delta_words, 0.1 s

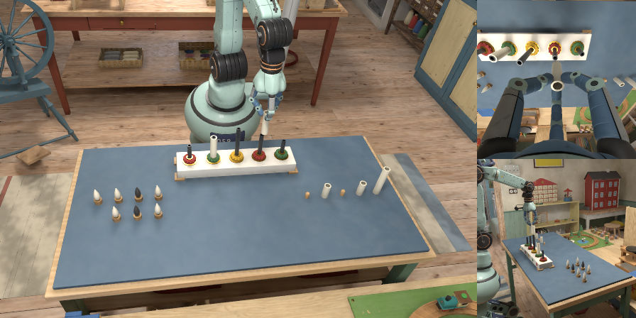R 127 669 910, 3 100 -1, 93 -3 -37, 16, tips 0 -14 146, 15 8 146, -14 9 146. Base. Camera 913, 4 69 72, 100 -6 0

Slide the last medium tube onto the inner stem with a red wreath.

R left 2 down 4 away 2 tipaway 0 close 15t500510495i487493493m514493493
